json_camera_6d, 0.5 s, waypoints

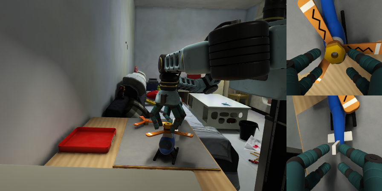R 148 122 815, 2 89 -46, -91 21 36, 14, tips 19 -15 131, 19 15 131, -19 14 131, -19 -15 131. L 84 111 642, -3 98 18, 88 11 -47, 43, tips 18 30 131, 19 -30 131, -19 -29 131, -19 30 131. Base. Camera 1114, 3 -98 -18
{"right": {"position": [0.148, 0.122, 0.815], "rotation": [-0.418, -0.412, -0.810, -0.908, 0.209, 0.362], "gripper": 0.014, "thumb": [0.019, -0.015, 0.131], "index": [0.019, 0.015, 0.131], "middle": [-0.019, 0.014, 0.131], "ring": [-0.019, -0.015, 0.131]}, "left": {"position": [0.084, 0.111, 0.642], "rotation": [0.482, -0.141, 0.865, 0.876, 0.109, -0.470], "gripper": 0.043, "thumb": [0.018, 0.030, 0.131], "index": [0.019, -0.030, 0.131], "middle": [-0.019, -0.029, 0.131], "ring": [-0.019, 0.030, 0.131]}, "base": [0.000, 0.000, 0.000]}

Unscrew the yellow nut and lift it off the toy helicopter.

{"right": {"position": [0.148, 0.122, 0.816], "rotation": [-0.409, -0.418, -0.811, -0.912, 0.209, 0.352], "gripper": 0.014, "thumb": [0.019, -0.015, 0.131], "index": [0.019, 0.014, 0.131], "middle": [-0.019, 0.014, 0.131], "ring": [-0.019, -0.015, 0.131]}, "left": {"position": [0.080, 0.110, 0.644], "rotation": [0.694, -0.107, 0.712, 0.719, 0.141, -0.680], "gripper": 0.043, "thumb": [0.018, 0.030, 0.131], "index": [0.019, -0.030, 0.131], "middle": [-0.019, -0.029, 0.131], "ring": [-0.019, 0.030, 0.131]}, "base": [0.000, 0.000, 0.000]}
